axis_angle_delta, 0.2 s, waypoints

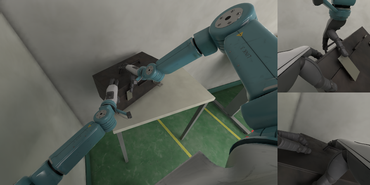R 627 -226 175, 35 34 -87, 93 -3 36, 96, tips 18 -34 111, 22 131 110, 4 127 114. L 575 -154 152, 57 -36 -74, -70 25 -67, 96, tips 15 -1 125, 21 -110 122, 4 -114 123. Camera 139 -40 610, 60 -34 -72, -49 -87 0

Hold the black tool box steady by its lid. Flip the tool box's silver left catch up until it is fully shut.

right position: 0.0 0.4 -0.5; rotation: 0.71 0.65 0.26 0.4; thumb: -0.4 -0.3 -0.4; index: -0.1 -0.3 -0.1; middle: 0.0 0.3 -0.6
left position: -0.3 0.1 -0.6; rotation: 0.42 0.89 -0.14 1.0; gripper: 8.2; thumb: -0.1 -0.1 0.0; index: 0.0 1.0 0.3; middle: 0.0 1.1 0.3
